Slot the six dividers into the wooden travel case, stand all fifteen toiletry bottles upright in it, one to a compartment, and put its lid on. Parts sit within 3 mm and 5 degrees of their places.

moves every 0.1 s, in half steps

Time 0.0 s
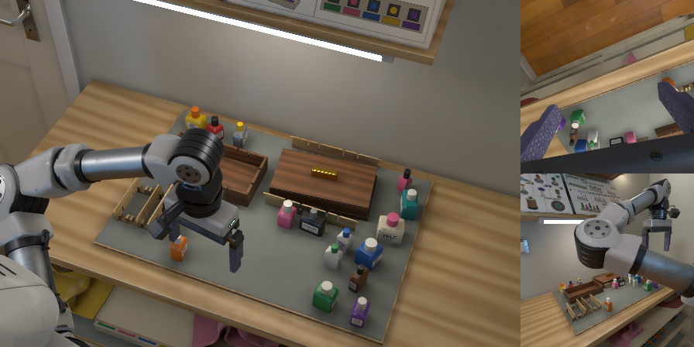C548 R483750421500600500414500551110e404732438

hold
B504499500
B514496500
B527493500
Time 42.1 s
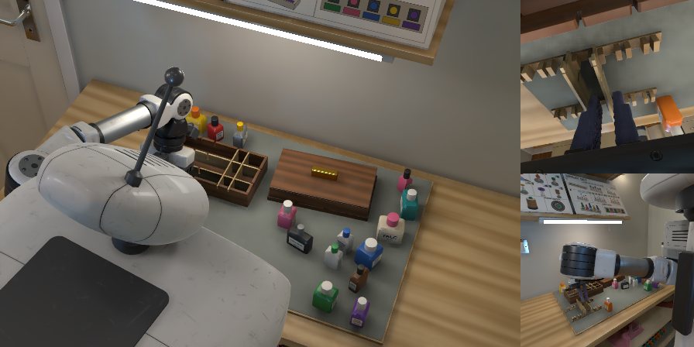C548 R452814502486591461593499463014e406744454

R500520500
R500514500
hold
hold
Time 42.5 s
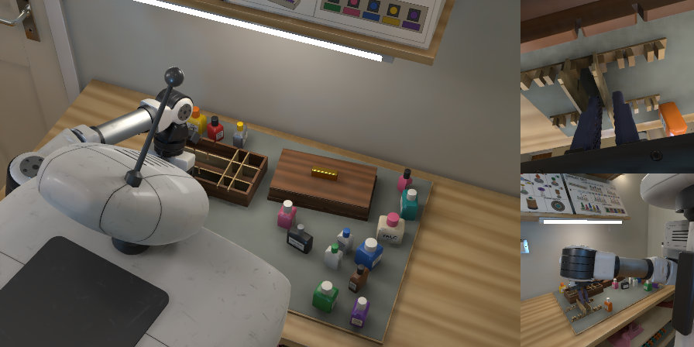C548 R452817502486591461593499463014e406745455

hold
R500500500500500500486
hold
hold
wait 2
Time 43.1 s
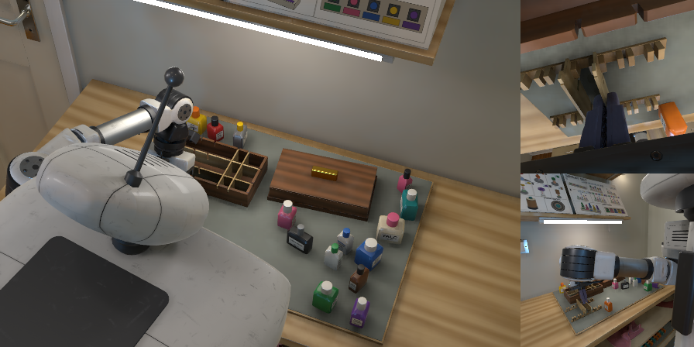C548 R452817502486591461593499463002e406745455

hold
R500490500
R500474500
R500458503500508500500
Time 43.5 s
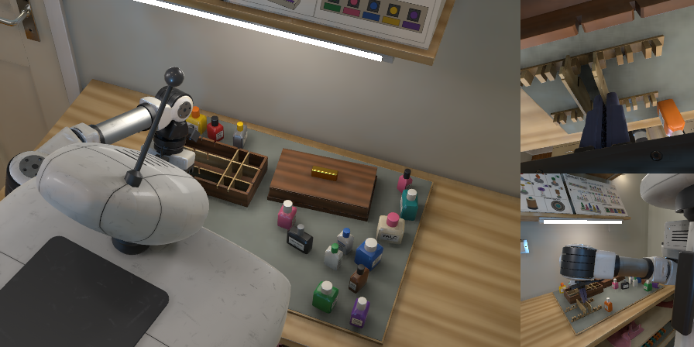C548 R452814502486591461593499463002e406744454

R502446506500522500500
R505448513500544500500
R509462521498566501500
R511478527498578501500
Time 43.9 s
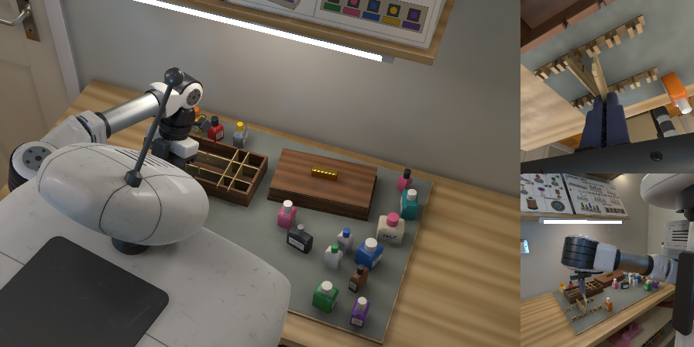C548 R453804505475591468577499436002e409739456

R512488529501582502500
R513494530501584502500
R516496530500586500500
R516496530500584500500
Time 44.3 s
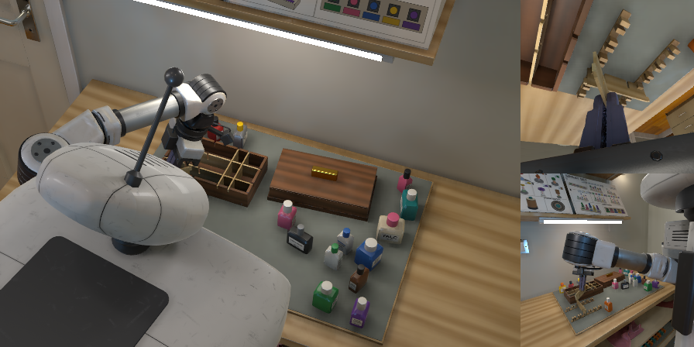C548 R456802511460591489524499403002e412737459

R516496530500584500500
R517496532500584500500
R519496531500584500500
R522496531500586500500
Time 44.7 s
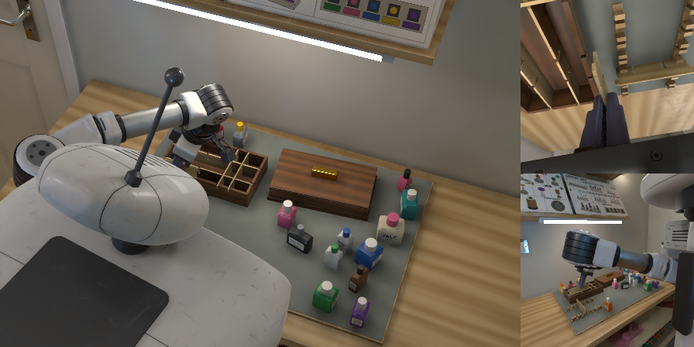C548 R460802518462591515462499408002e410736456

R523496530500586500500
R523496530500584500500
R524496527499584498500
R525496526499586498500
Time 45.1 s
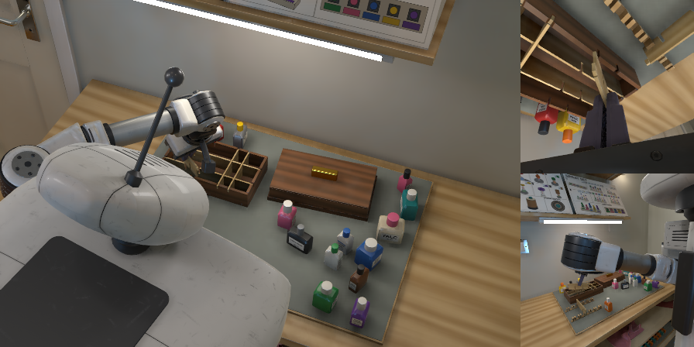C548 R465801524479591535414500449002e405738451

R527496525500586500500e473532478
R526498523500582500500e476536483
R523498520500578500500e479538486
R521502517500568500500
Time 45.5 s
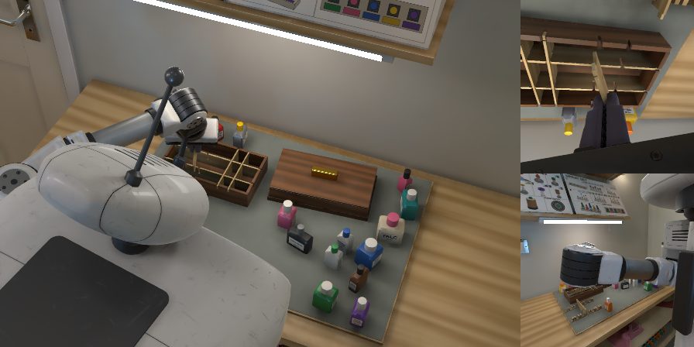C548 R471800529503591541400500509002e400745447

R517510512500552500500
R511518507500534500500
R504520505500518500500
R501518502
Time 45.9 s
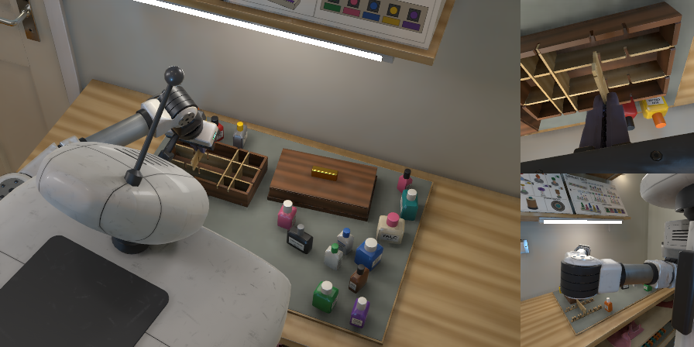C548 R473802531514591538406500535002e399751447

R500514500
R500508500500500500500
hold
hold
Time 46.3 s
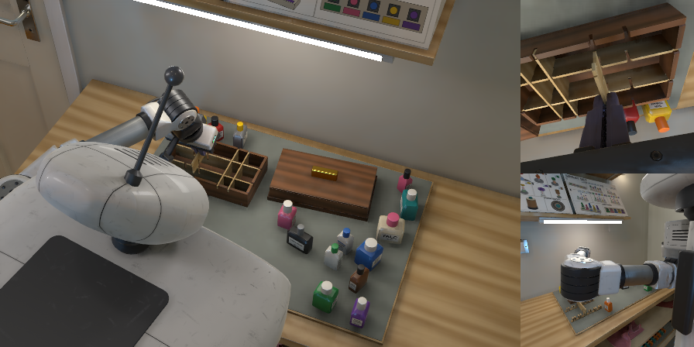C548 R473805531515591538407500537002e399752447

hold
R500506497
R502512496
R502518499500502500500
R500522500
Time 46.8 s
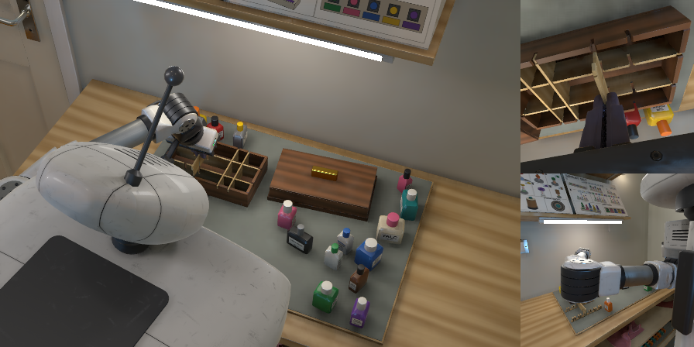C548 R474807531515591538407500537002e398753447

R500526500
R500530500
R500532500
R500530500
